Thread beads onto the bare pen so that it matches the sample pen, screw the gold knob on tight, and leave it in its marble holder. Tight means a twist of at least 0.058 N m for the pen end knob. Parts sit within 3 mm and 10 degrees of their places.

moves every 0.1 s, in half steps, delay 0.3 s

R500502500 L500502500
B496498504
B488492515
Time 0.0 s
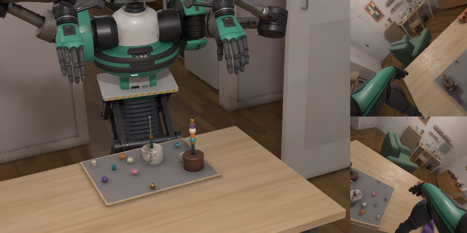C524 R422632643501600500523500403096t515488623i521606624m504606625r487607622l472604602e347595717 L529634654500600499477501597096t515512623i521394624m504394625r487393622l472396602e576628732

B477483529
B468477540
B463474545
B465475544
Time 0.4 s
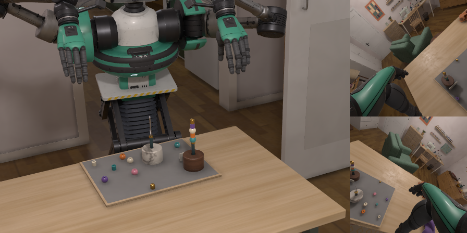C524 R424633644500600500525500403096t515488623i521606624m504606625r487607622l472604602e346595717 L530635657500600500474500597096t515512623i521394624m504394625r487393622l472396602e574628735

B472479536
B483488523
hold
hold
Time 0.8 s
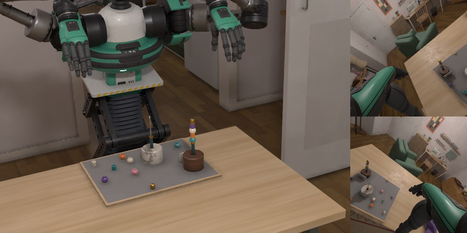C524 R424632654501600499537499407096t515488623i521606624m504606625r487607622l472604602e340595715 L528633680501600499463502593096t515512623i521394624m504394625r487393622l472396602e564628760

hold
hold
hold
hold
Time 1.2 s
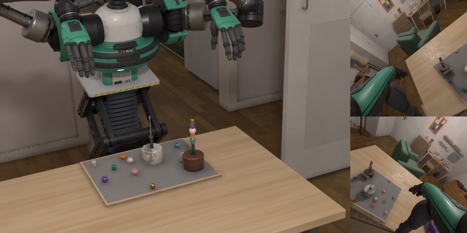C524 R425632654500600500539500408096t515488623i521606624m504606625r487607622l472604602e338595714 L529634682500600499460501592096t515512623i521394624m504394625r487393622l472396602e561628768

hold
hold
hold
hold
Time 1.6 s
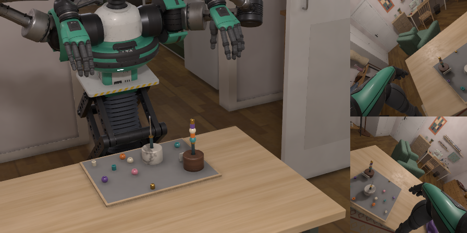C524 R425632654501600500539499408096t515488623i521606624m504606625r487607622l472604602e338595714 L528634683501600499461501592096t515512623i521394624m504394625r487393622l472396602e561628768

hold
Rr500499500
Ri501500500m501500500r500482501l500495503
Ri502500500r501452490l503467506
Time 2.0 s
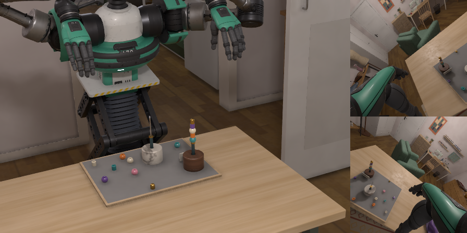C524 R425632654501600500539500408096t515488623i521606624m504606625r487607622l472604602e338595714 L528634683500600499461501592096t515512623i521394624m504394625r487393622l472396602e561628768

Ri502500500m502500500r502438461l507440489
Rr502458450l507444459
Rr501484463l502473455
Rr501498482l501496474
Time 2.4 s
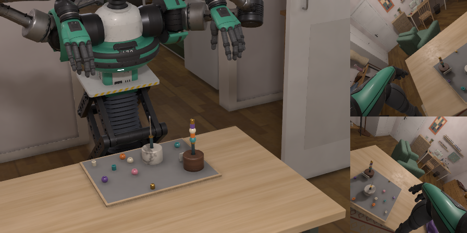C524 R425632654501600500539500408096t515488623i523605624m505606625r488569617l474581609e338595714 L528634683500600499461501592096t515512623i521394624m504394625r487393622l472396602e561628768

Rr501500493l500501493
Rr500500498l501500498
Rr500500498 Lr500501500
Rr500500498l501500498 Li501500500m501500500r500518501l500505503
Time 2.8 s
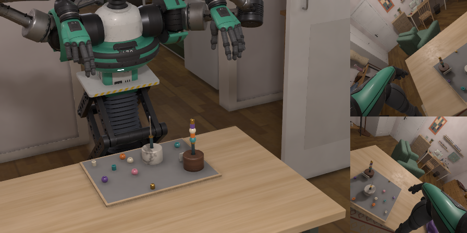C524 R425632654501600500539500408096t515488623i523606624m506606625r490540569l478539564e338595714 L528634683500600499461501592096t515512623i521394624m504394625r487393622l472396602e561628768

Rl500500498 Li502500500r500547490l503533506
Rl500500498 Li502500500m502500500r502562461l507560489
Lr503542450l507556460
Lr501516459l502527455
Lr501502482l501504471
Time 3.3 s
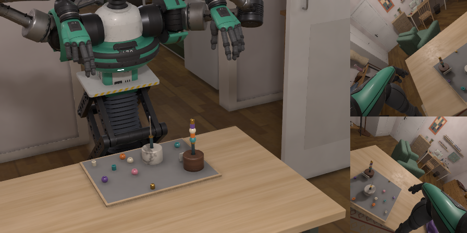C524 R425632654501600500539500408096t515488623i523606624m506606625r490540566l479539561e338595714 L528634683500600499461501592096t515512623i522395624m505394625r487417621l473407607e561628768

Ll500499492
Lr500500498l501500498
R498502499 Ll501500498
R493500496499502496500
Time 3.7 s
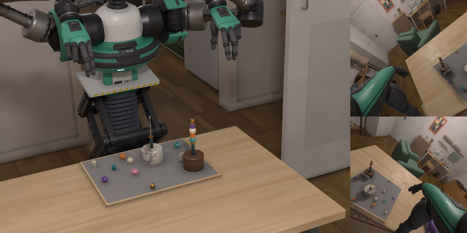C524 R425632654501600500539500408096t515488623i523606624m506606625r490540566l479539560e338595714 L528634683500600499461501592096t515512623i523394624m506394625r490460569l478461563e561628768

R482496491500502492500 Lr500500499l500500498
R473494486499504489500e477526508
R466494480500504485500e472532511
R462496479499504481500e468546512
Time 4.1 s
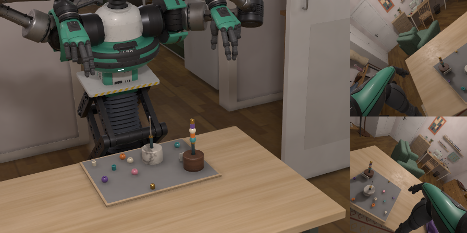C524 R424632654502600500538499408096t515488623i523606624m506606625r490540566l479539560e338595714 L528634683500600499461501592096t515512623i523394624m506394625r490460567l479461560e561628768

R459498476500504477500e462562508
R462504474501502473500e463574504
R468508474502500471500e470582498
R481514478502496470500e478592490
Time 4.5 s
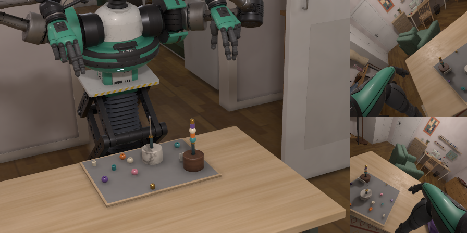C524 R418630650514599499536494407096t515488623i523606624m506606625r490540566l479539560e332603716 L528634683500600499461501592096t515512623i523394624m506394625r490460566l479461560e561628768

R500518479501490467500e489600480
R522520481501486467500e501602467
R545522488501480469500e519604455
R566526494501476473500e534596447
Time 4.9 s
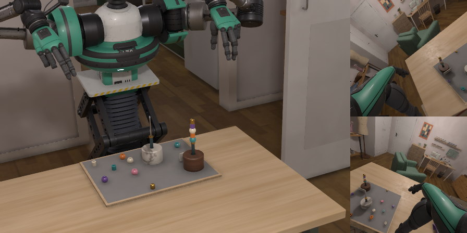C524 R413632645534594501535488407096t515488623i523606624m506606625r490540566l479539560e325620715 L528634683500600499461501592096t515512623i523394624m506394625r490460566l479461560e561628768

R583534501503474482500e552586436
R596530505504474493500e566562427
R606536516504472501500e575546428
R613532526502470509500e583528426
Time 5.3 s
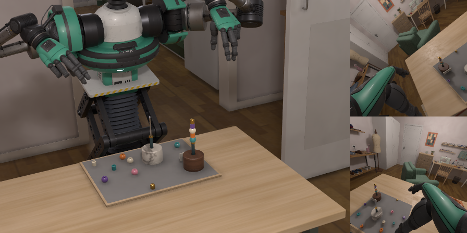C524 R424636643552585509545481413096t515488623i523606624m506606625r490540566l479539560e328641707 L528634683500600499461501592096t515512623i523394624m506394625r490460566l479461560e561629768

R617526535496470515500e587508429
R617520544490470520500e592492433
R613516549487470523500e592480439
R604512552485472525500e592468447
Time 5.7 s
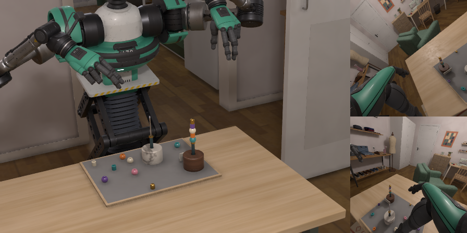C524 R445642647546586521563485423096t515488623i523606624m506606625r490540566l479539560e343651693 L528634683501600499461501592096t515512623i523394624m506394625r490460566l479461560e561628768

R593510553480474526500e585460458
R579508552478478527500e576454468
R566510546478480525500e565454475
R552510538479484523500e559456482
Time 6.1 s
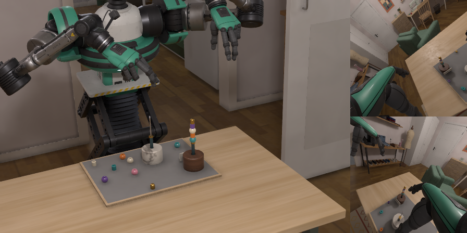C524 R467645657526594520579491439096t515488623i523606624m506606625r490540566l479539560e362648680 L528634683500600499461501592096t515512623i523394624m506394625r490460566l479461560e561628768

R542508529480488519500e549462487
R531506523483490516500e540466493
R520506518488494511500e524476496
R509502511492496506500
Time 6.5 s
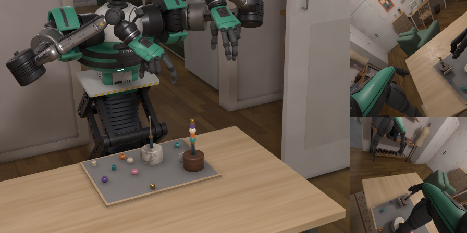C524 R479647665507599508587498451096t515488623i523606624m506606625r490540566l479539560e376639675 L528634683500600499461501592096t515512623i523394624m506394625r490460566l479461560e561628768

R503502505
R502502501
hold
hold
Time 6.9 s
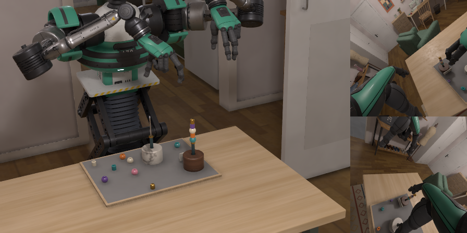C524 R482648667500600500589500455096t515488623i523606624m506606625r490540566l479539560e382634674 L528634683500600499461501592096t515512623i523394624m506394625r490460566l479461560e561628768

hold
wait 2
R498502501
R498504501
hold
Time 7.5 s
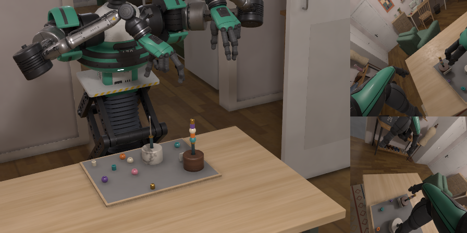C524 R482648667500600500589500455096t515488623i523606624m506606625r490540566l479539560e382634674 L528634683500600499461501592096t515512623i523394624m506394625r490460566l479461560e561628768

R500502500
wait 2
R500506500t500504501i500493501m500496500 L505510504499500504500t500496501i500507501m500504500
R501512502t500510501i500487501m500490500 L514518508495498509500t500490501i500513501m500510500
R503518503t500511501i500486501m500488500 L529534515490498522500t500489501i501514501m500512500
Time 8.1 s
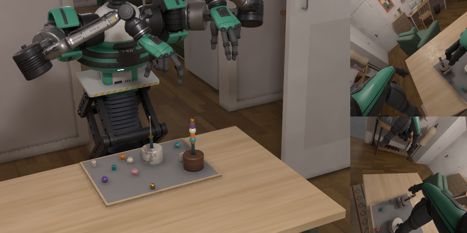C524 R482648667500600500589500455096t515488623i523606624m506606625r490540566l479539560e382634674 L528634683500600499461501592096t515512623i523394624m506394625r490460566l479461560e561628768

R505522504t500513500i501489500m500488500 L541548518484496535500t500487500i501511500m500512500
R507530504t500512500i501489500m500488500 L551564525478496548500t500488500i500511500m500512500
R507540504t500512500i500489500m500488500 L556570529473494559500t500488500i500511500m500512500
R509552505t500513500i500489500m500488500 L558572529471494565500t500487500i500511500m500512500
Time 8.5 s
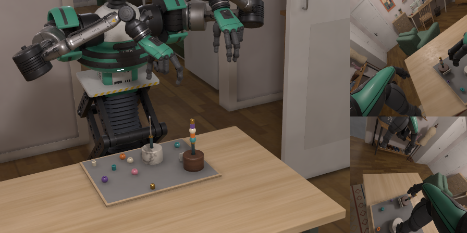C524 R482650668500600500589500455083t515497624i523593626m506597625r490540566l479539560e382635674 L530637684494600496460501592083t515503624i523407626m506403625r490460566l479461560e563631774

R509560505t500511500i500488500m500488500 L556570529471492565500t500489500i500512500m500512500
R511564505t500510500i500495500m500488500 L553566526474492555500t500490500i500506500m500512500
R511566505t500508500i500494500m500495500 L550560522477492545500t500492500i500505500m500505500
R513564506t500502500m500495500e499520502 L539546515485494531500t500498500m500504500
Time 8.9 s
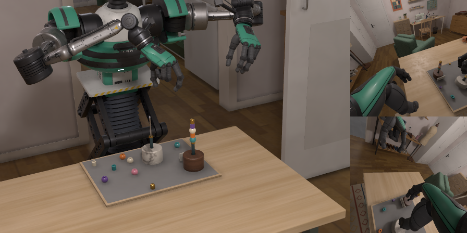C524 R484657668500600500589500455053t515512624i524579626m506582625r490540566l479539560e382638674 L540650688458589479457501590053t515488624i524421626m506418625r490460566l479461560e564637800

R513566506t500503500 L526530510491496516500m500501500
R513564506t500503499i500497499m500497499l500500499 L511514505496500507500t500497499i500503499m500504499
R511566505t500501500i500500499m500499500 L503508503499500502500t500498500i500501500m500501500
R511566505t500501500 Lt500497500i500501500m500501500
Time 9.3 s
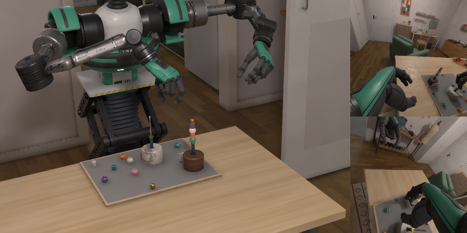C524 R486670669500600500589500455033t515522624i524570626m506571625r490540566l479539560e382644674 L548661692435567465453500588034t515478624i524429626m506428625r490460566l479461560e560633815

R511564505i500501500 L498502499t500500501i500499500m500499500
R511556505i500500501 Lm500499500
R509546505
R505534504
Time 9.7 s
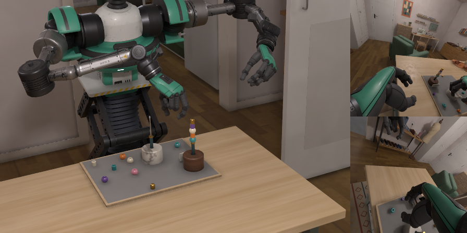C524 R489682670500600500589500455030t515524624i524569625m506569625r490540566l479539559e383649675 L550662693433564464452500588030t515476624i524431625m506431625r490460566l479461560e560633816

R503526503
R504518501
R504516501
hold
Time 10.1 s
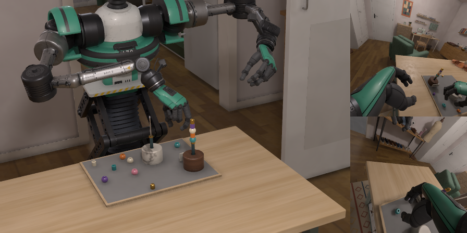C524 R491692671500600500589500455030t515524624i524569626m506569625r490540566l479539559e384654676 L550662693433564464453500588031t515476625i524430625m506430625r490460566l479461560e560633816

hold
hold
hold
hold
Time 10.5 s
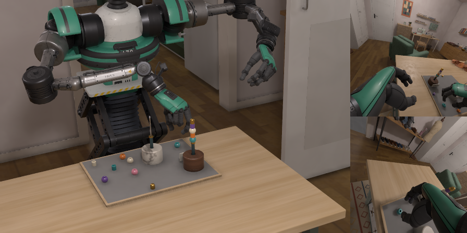C524 R491695671500600500589500455029t515524624i524569626m506569625r490540566l479539559e384655676 L550662693433564464453500588031t515476625i524430625m506430625r490460566l479461560e560633816

hold
hold
L499504502
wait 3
R498516499
R494528498e494502500
R493540496
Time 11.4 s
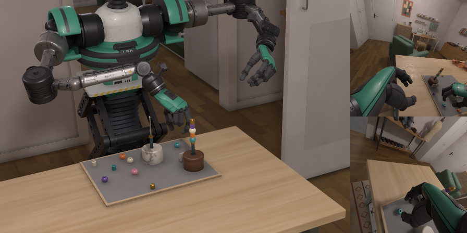C524 R491695671500600500589500455029t515524624i524569626m506569625r490540566l479539559e384655676 L550662693433564464453500588031t515476625i524430625m506430625r490460566l479461560e560633816

R493540494
R495542496
R496538499
R498530499
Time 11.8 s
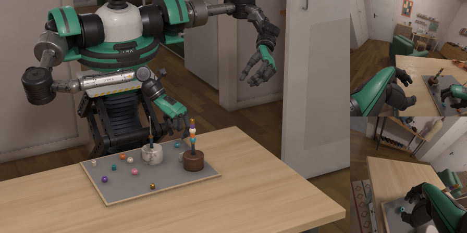C524 R490700671500600500589500455029t515524624i524569626m506569625r490540566l479539559e383656677 L550662693433564464453500588031t515476625i524430625m506430625r490460566l479461560e560633816

R498522499
hold
R500506500
hold
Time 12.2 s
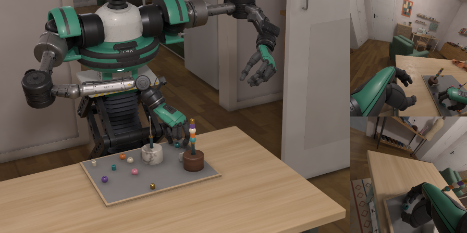C524 R490707670500600500589500455029t515524624i524569626m506569625r490540566l479539559e382659678 L550662693433564464453500588031t515476625i524430625m506430625r490460566l479461560e560633816

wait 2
Rt500505500i500494500m500495500
hold
Ri500493500m500495500
Rt500504500i500493500m500495500
Rt500504500i500494500m500495500
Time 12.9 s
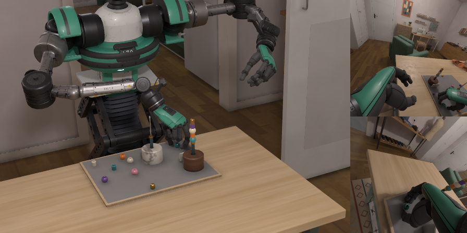C524 R490708670500600500589500455027t515526624i524567626m506568625r490540566l479539559e382660678 L550662693433564464453500588031t515476625i524430625m506430625r490460566l479461560e560633816

Rt500504500i500493500m500495500
Rt499500500i500497499m500499500
Rt500505498i499497498m500498498r500500499
Rt501507498m500498498r500500497l501501498
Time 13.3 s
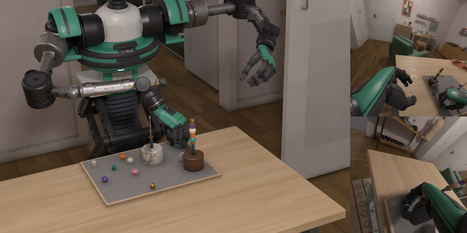C524 R490708670500600500589500455014t515531624i524559626m506561626r490540566l479539559e382660678 L550662693433564464453500588031t515476625i524430625m506430625r490460566l479461560e560633816

Rt501508498i499497499m500497499
R498498499i499496499r500500497l501500497
R498488499r500500497l500500498
R493468494l500500498
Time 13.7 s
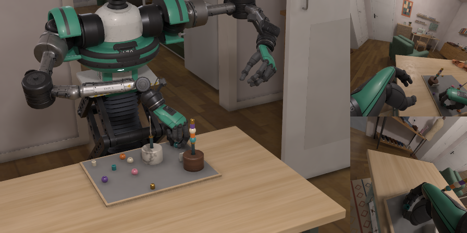C524 R490708670500600500589500455013t515531624i524557625m506560625r490540565l479539559e382660678 L550662693433564464453500588031t515476625i524430625m506430625r490460566l479461560e560633816

R487446488
R483422481t501506499r500501498l500501498
R483404481e489450488
R482392476e489444488
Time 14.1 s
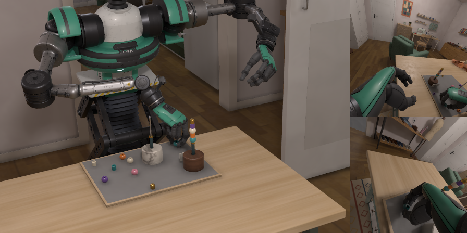C524 R489705670500600500589500455012t515531624i524557626m506560626r490540561l479540555e382659678 L550662693433564464453500588031t515476625i524430625m506430625r490460566l479461560e560633816

R480390474r499501499
R469402462501500502500 L500502500
R454414449
R444434442
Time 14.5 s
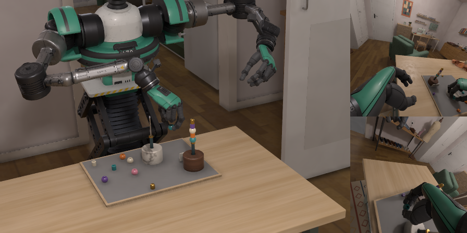C524 R486686666500600500589499455012t515531625i524557626m506560626r490541559l479541554e379650676 L550662693433564464453500588031t515476625i524430625m506430625r490460566l479461560e560633816

R442456442
R453478453
R468494468
R482504484
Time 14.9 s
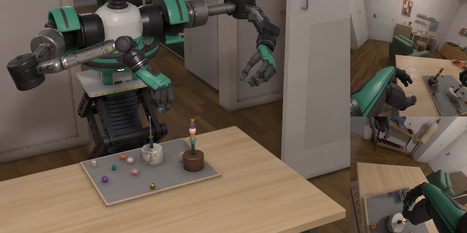C524 R478668657500600500589500455012t515531625i524557626m506560626r490541559l478541554e374643675 L550662693433564464453500588031t515476625i524430625m506430625r490460566l479461560e560633816

hold
hold
R502502501
hold
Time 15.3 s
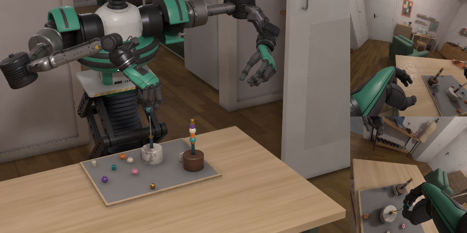C524 R470665650500600500589501455012t515531625i524557626m506560626r490541559l478541554e369642677 L550662693433564464453500588031t515476625i524430625m506430625r490460566l479461560e560633816

hold
R501510502t502507498
R503520505
R501522502
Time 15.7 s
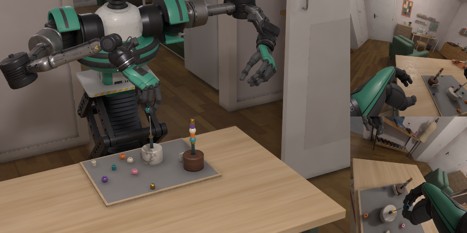C524 R470665649499600500589501455012t515531625i524557626m506560626r490541559l478541554e369642677 L550662693433564464453500588031t515476625i524430625m506430625r490460566l479461560e560633816

R500516500
R500512500
R500514500e496496501
R500518500
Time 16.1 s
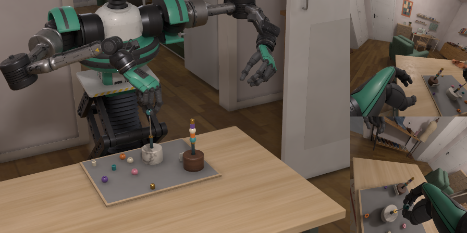C524 R471668650499600500589501455012t516531624i524557626m506560626r490541559l478541554e369643677 L550662693433564464453500588031t515476625i524430625m506430625r490460566l479461560e560633816

R500522500
R500530500
R500534500
R500538500
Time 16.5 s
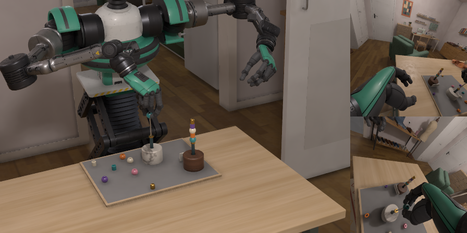C524 R471671650499600500589501455012t516531624i524557626m506560626r490541559l478541554e369643677 L550662693433564464453500588031t515476625i524430625m506430625r490460566l479461560e560633816

R500540500
R499540502
R499538502
R500532500
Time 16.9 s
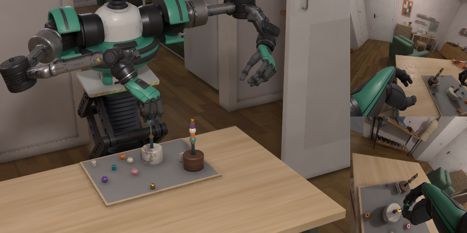C524 R471677650499600500589501455012t516531624i524557626m506560626r490541559l478541554e368646677 L550662693433564464453500588031t515476625i524430625m506430625r490460566l479461560e560633816

R500526500
R500516500
hold
hold
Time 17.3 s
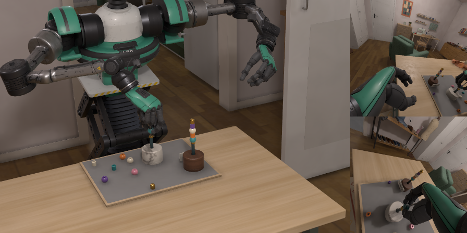C524 R471684650499600500589501455012t516531624i524557626m506560626r490541559l478541554e367649678 L550662693433564464453500588031t515476625i524430625m506430625r490460566l479461560e560633816

hold
R500500500t500503499i500498499m500498499
R500498500t500501500i500499500m500499500
Rt500499500i500501500m500501500
R500498500500498500500t500499500i500502500m500502500
